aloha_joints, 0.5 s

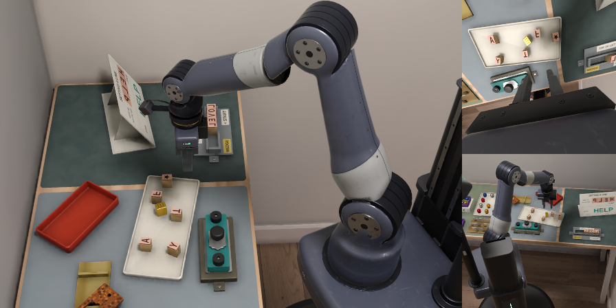R joints 53 29 93 0 57 -33, 311 -340 165, 0 -1 -100, -35 -94 1, 34. Torso joints 506. Base. Camera 670 630 1252, -30 -63 -72, -91 42 2
[0.933, 0.511, 1.621, -0.005, 1.000, -0.574, 0.31, 0.506, 0.000, 0.000, 0.000]

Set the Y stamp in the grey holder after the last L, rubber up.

[0.635, 0.589, 1.729, 0.000, 0.823, -1.130, 0.31, 0.506, 0.000, 0.000, 0.000]
